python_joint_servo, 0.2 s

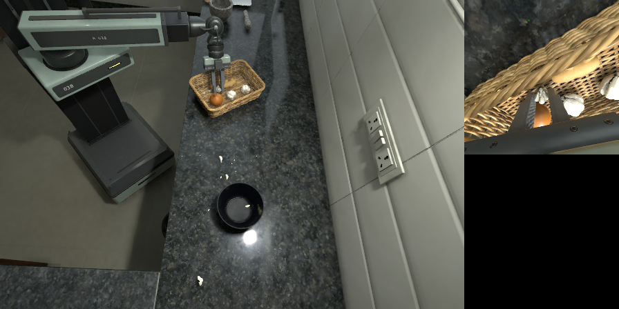R joints -58 62 -29 -88 87, 470 433 872, 42 -23 -88, 48 88 0, 24. Torso joints 597. Camera 1015 -103 1716, -28 38 -88, 68 73 10
arm.servo_j([-1.005, 0.062, -0.500, -1.536, 1.518])
arm.gripper.move(0.024)
torso.move(0.597)

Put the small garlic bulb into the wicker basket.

arm.servo_j([-1.002, 0.061, -0.493, -1.533, 1.515])
arm.gripper.move(0.034)
